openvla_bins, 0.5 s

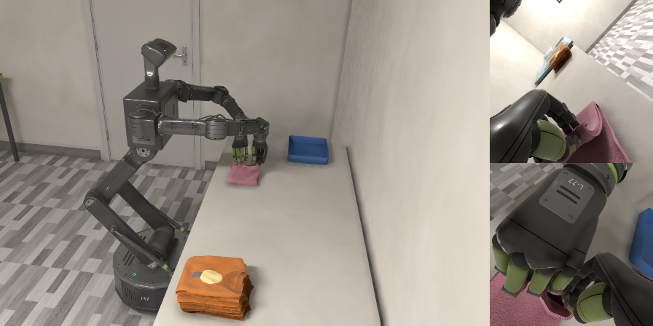R 47 0 2058, -12 98 17, 11 -16 98, 0, tips 16 44 122, 22 57 125, 4 55 124, -12 52 121, -27 54 109. L -35 -7 2069, 5 99 14, 17 -15 97, 4, tips 15 -39 123, 21 -58 126, 4 -58 125, -13 -52 122, -27 -54 109. Base. Camera 1827, 4 -88 -47

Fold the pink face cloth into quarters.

126 133 145 118 120 126 0 128 128 128 128 128 128 128 128 128 128 128 128 128 128 128 125 135 142 118 122 127 0 128 128 128 128 128 128 128 128 128 128 128 128 128 128 128 128 128 128
